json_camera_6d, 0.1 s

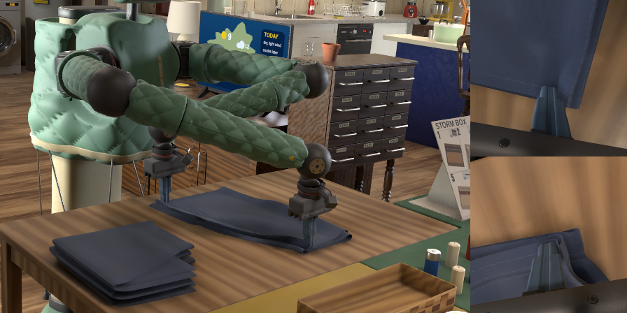R 183 209 1798, -2 95 31, -76 19 -63, 0. L -198 117 2038, -2 95 31, -75 19 -63, 0. Base. Camera 694, 7 -96 -27
{"right": {"position": [0.183, 0.209, 1.798], "rotation": [0.655, 0.243, -0.716, -0.756, 0.188, -0.627], "gripper": 0.000}, "left": {"position": [-0.198, 0.117, 2.038], "rotation": [0.657, 0.245, -0.713, -0.754, 0.193, -0.628], "gripper": 0.000}, "base": [0.000, 0.000, 0.000]}

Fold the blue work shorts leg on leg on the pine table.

{"right": {"position": [0.174, 0.211, 1.790], "rotation": [0.655, 0.246, -0.715, -0.754, 0.152, -0.639], "gripper": 0.001}, "left": {"position": [-0.206, 0.119, 2.031], "rotation": [0.656, 0.246, -0.713, -0.753, 0.151, -0.641], "gripper": 0.001}, "base": [0.000, 0.000, 0.000]}
